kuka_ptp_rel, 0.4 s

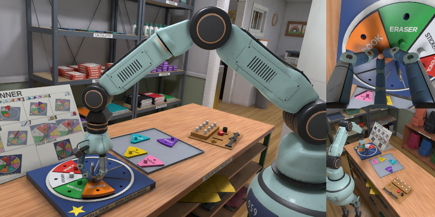R joints 16 45 83 3 47 46, 553 -161 60, 0 2 -100, 43 -90 -2, 9, tips 0 -13 146, 11 6 146, -11 6 146. Torso joints 306. Base. Camera 570 582 502, -26 -93 -27, -97 24 10

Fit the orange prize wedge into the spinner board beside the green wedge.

PTP_REL {A1 -0.10, A2 1.05, A3 -0.28, A4 0.24, A5 -0.34, A6 -0.72}
GRIP(0.0)
